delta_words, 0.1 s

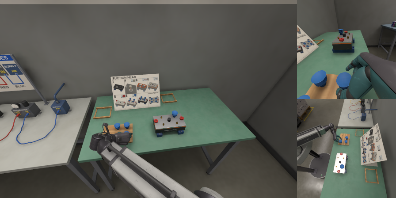R -150 705 480, 2 73 68, 100 0 -4, 31, tips 15 13 122, 15 82 123, 7 36 87, -8 31 78, -18 32 70. Base. Camera 1612, 0 63 77, 100 0 0

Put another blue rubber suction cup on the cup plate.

R down 7 tipaway 0 close 1t500500500i500500500m500500500r500501499l500500500 B500500500
